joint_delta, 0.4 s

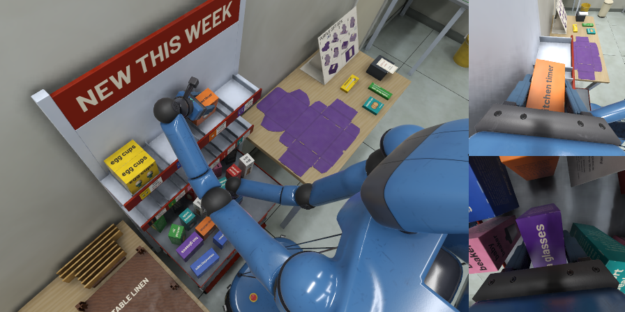R joints -24 15 58 0 -74 113, 470 -44 751, 0 0 -100, 100 1 0, 60. L joints -12 57 73 49 -101 121, 682 -87 1317, 11 -79 -61, -99 0 -17, 60. Torso joints 777. Base. Camera 191 387 2160, 28 -40 -87, -74 -67 7

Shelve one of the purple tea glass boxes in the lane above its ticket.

R507469619500413491497 L499498501499501500517 B500500500
